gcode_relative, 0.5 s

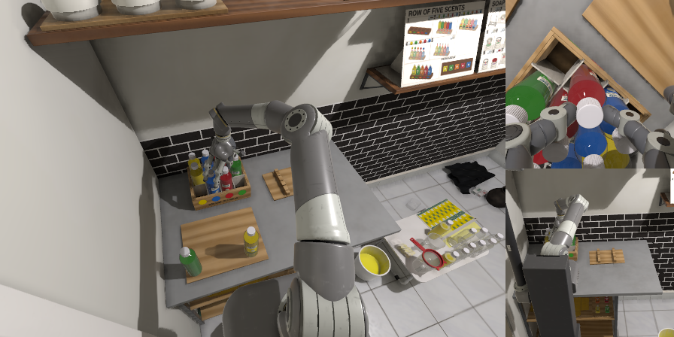R 721 109 214, -6 7 -100, -67 73 9, 26, tips 0 -26 175, 30 95 176, 0 23 178, -30 94 176. Base. Camera 16 139 1029, 63 -15 -76, -23 -97 0

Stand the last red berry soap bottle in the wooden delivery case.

G91 G1 X-30.1 Y16.6 Z44.4 A0.0 B0.0 C0.5 S39.9
M100 (thumb) 0.0 -6.7 0.4
M100 (index) 0.0 16.6 -10.1
M100 (middle) 0.0 6.9 0.6
M100 (ring) 0.0 16.9 -8.9
